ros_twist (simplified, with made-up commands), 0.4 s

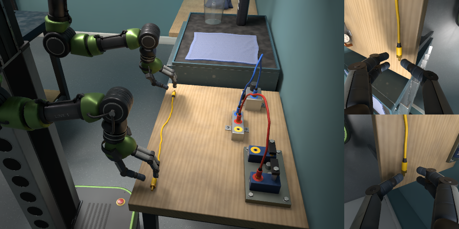R 370 -251 41, 51 -12 -85, 86 7 51, 28, tips 0 -5 144, 12 40 147, -12 40 147. L 404 235 42, 52 7 -85, -85 16 -51, 23, tips 0 6 144, 12 -35 147, -12 -33 147. Base. Camera 491 -807 688, -5 79 -61, 100 6 -1

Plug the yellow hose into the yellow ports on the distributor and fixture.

right_twist: {linear: {x: -0.001, y: 0.000, z: -0.001}, angular: {x: 0.00, y: 0.00, z: 0.00}}
right_gripper: {position: 0.027}
right_thumb: {thumb_x: 0.000, thumb_y: 0.000, thumb_z: 0.000}
right_index: {index_x: 0.000, index_y: 0.000, index_z: 0.000}
right_middle: {middle_x: 0.000, middle_y: 0.000, middle_z: 0.000}
left_twist: {linear: {x: 0.000, y: 0.000, z: 0.000}, angular: {x: 0.00, y: 0.00, z: 0.00}}
left_gripper: {position: 0.025}
left_thumb: {thumb_x: 0.000, thumb_y: -0.035, thumb_z: -0.020}
left_index: {index_x: 0.000, index_y: -0.039, index_z: 0.000}
left_middle: {middle_x: 0.000, middle_y: -0.044, middle_z: 0.000}
cmd_vel: {linear: {x: 0.000, y: 0.000}, angular: {z: 0.000}}
